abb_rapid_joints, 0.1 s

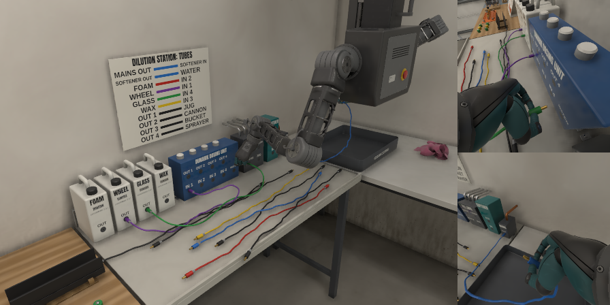R joints 38 111 -74 126 117 -25 -2, 324 -394 276, -22 41 -89, 97 10 -20, 1, tips 21 36 106, 19 59 108, 6 46 63, -10 44 56. L joints -7 30 -16 112 2 -88 128, 442 312 111, 37 -30 -88, 6 -94 34, 2, tips 19 -34 106, 18 -57 108, 6 -45 62, -10 -43 55. Torso joints 546. Base. Camera -599 1339 789, 68 -62 -39, -68 -73 -3
T_ROB_R: MoveAbsJ [38.1,111.3,-73.7,125.9,117.1,-25.1,-2.4], vmax, fine, tool0;
T_ROB_R: g_MoveTo 1.2;
T_ROB_R: Set_thumb [20.8,36.3,105.7];
T_ROB_R: Set_index [19.1,59.3,107.8];
T_ROB_R: Set_middle [6.4,45.7,62.6];
T_ROB_R: Set_ring [-10.1,43.5,55.8];
T_ROB_L: MoveAbsJ [-6.8,29.9,-16.5,111.6,2.3,-88.5,127.5], vmax, fine, tool0;
T_ROB_L: g_MoveTo 1.9;
T_ROB_L: Set_thumb [18.8,-34.2,105.7];
T_ROB_L: Set_index [18.4,-57.2,107.6];
T_ROB_L: Set_middle [6.4,-45.1,62.1];
T_ROB_L: Set_ring [-10.1,-43.0,55.5];
Set_torso [545.7];
Set_base [0.0,0.0,0.0];

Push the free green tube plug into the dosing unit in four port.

T_ROB_R: MoveAbsJ [38.0,111.2,-73.7,125.9,117.0,-25.1,-2.3], vmax, fine, tool0;
T_ROB_R: g_MoveTo 0.0;
T_ROB_R: Set_thumb [21.1,45.3,101.0];
T_ROB_R: Set_index [19.9,50.1,102.7];
T_ROB_R: Set_middle [6.4,45.7,62.7];
T_ROB_R: Set_ring [-10.6,43.5,55.3];
T_ROB_L: MoveAbsJ [-8.8,31.3,-14.8,105.0,3.3,-79.8,126.6], vmax, fine, tool0;
T_ROB_L: g_MoveTo 0.0;
T_ROB_L: Set_thumb [19.8,-46.2,99.7];
T_ROB_L: Set_index [20.4,-46.2,100.6];
T_ROB_L: Set_middle [6.5,-44.3,62.8];
T_ROB_L: Set_ring [-10.1,-43.1,55.4];
